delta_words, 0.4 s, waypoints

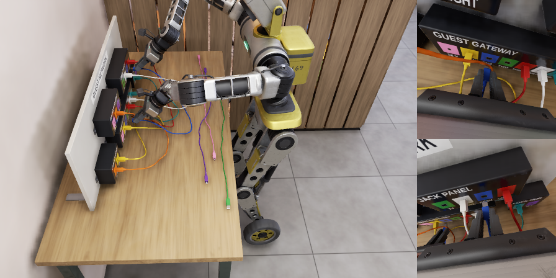R -301 853 1266, -70 71 -2, -3 0 100, 14. L -298 980 1077, -71 71 -2, -3 0 100, 14. Base. Camera 1039, 0 72 70, 100 0 0

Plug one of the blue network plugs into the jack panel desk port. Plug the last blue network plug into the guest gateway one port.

R right 0 close 14 L left 14 tipaway 0 close 14 B500500500
